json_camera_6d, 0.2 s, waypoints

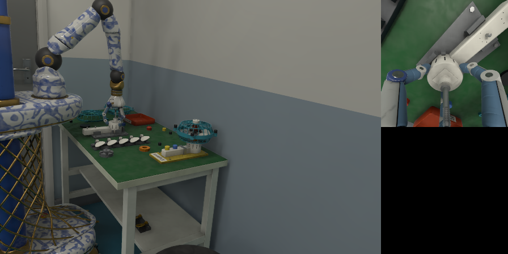R -405 -25 1610, -10 96 26, -76 -25 60, 62, tips 0 -38 146, 34 21 146, -34 20 146. Base. Camera 509, 9 -96 -27
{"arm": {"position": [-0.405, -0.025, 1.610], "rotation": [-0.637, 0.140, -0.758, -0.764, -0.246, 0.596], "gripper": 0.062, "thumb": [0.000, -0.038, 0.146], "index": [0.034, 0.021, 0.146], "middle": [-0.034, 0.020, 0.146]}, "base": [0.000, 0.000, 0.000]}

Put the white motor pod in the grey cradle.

{"arm": {"position": [-0.406, -0.024, 1.609], "rotation": [-0.637, 0.140, -0.758, -0.764, -0.247, 0.596], "gripper": 0.047, "thumb": [0.000, -0.023, 0.141], "index": [0.012, 0.009, 0.138], "middle": [-0.012, 0.009, 0.138]}, "base": [0.000, 0.000, 0.000]}
